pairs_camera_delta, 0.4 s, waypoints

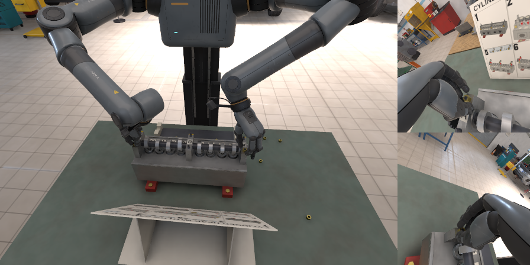R -229 34 707, 2 73 68, -81 -39 44, 5, tips 17 36 123, 24 58 124, 6 56 124, -14 43 57. L 158 51 677, 3 72 69, -59 -55 59, 21, tips 17 -28 124, 25 -66 124, 6 -66 124, -13 -40 67. Base. Camera 704, -2 -72 -69

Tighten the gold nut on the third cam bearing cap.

R: position x=-4 y=+0 z=+1 rotation rx=+1.0 ry=+35.1 rz=+33.4 grip=-5 thumb thumb_x=+2 thumb_y=+10 thumb_z=-3 index index_x=+0 index_y=-4 index_z=-1 middle middle_x=+0 middle_y=-4 middle_z=-1 ring ring_x=+0 ring_y=+0 ring_z=+0 | L: position x=-1 y=+0 z=+0 grip=+1 thumb thumb_x=+0 thumb_y=+0 thumb_z=+0 index index_x=+0 index_y=+0 index_z=+0 middle middle_x=+0 middle_y=+0 middle_z=+0 ring ring_x=+0 ring_y=-1 ring_z=+0 | base forward=+0 left=+0 turn_left=+0.0
